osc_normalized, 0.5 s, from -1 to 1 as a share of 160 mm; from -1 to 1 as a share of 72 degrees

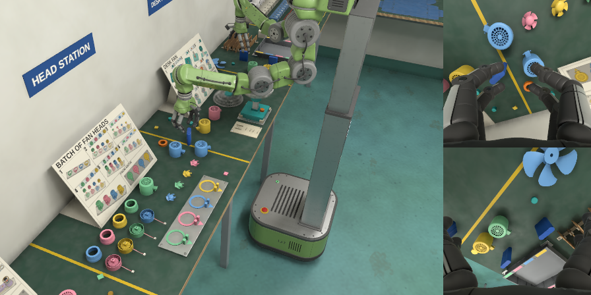R 555 -435 151, 0 0 -100, 70 -71 0, 126, tips 18 -97 130, 18 97 132, -18 97 132, -18 -97 132. L 484 397 147, 0 0 -100, 40 92 0, 39, tips 19 28 146, 18 -28 146, -18 -28 146, -18 28 146. Base. Camera -179 1639 1197, 28 -71 -64, -92 -39 3

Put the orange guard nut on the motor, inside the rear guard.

[-0.002, 0.002, 0.003, 0.000, 0.000, 0.000, -1.00, 0.000, 0.000, 0.000, 0.000, 0.000, 0.000, 0.000, 0.000, 0.000, 0.000, 0.000, 0.000, -0.003, 0.003, 0.000, 0.000, 0.000, 0.000, 0.37, 0.000, 0.000, 0.000, 0.000, 0.000, 0.000, 0.000, 0.000, 0.000, 0.000, 0.000, 0.000, 0.275, 0.239, 0.000]
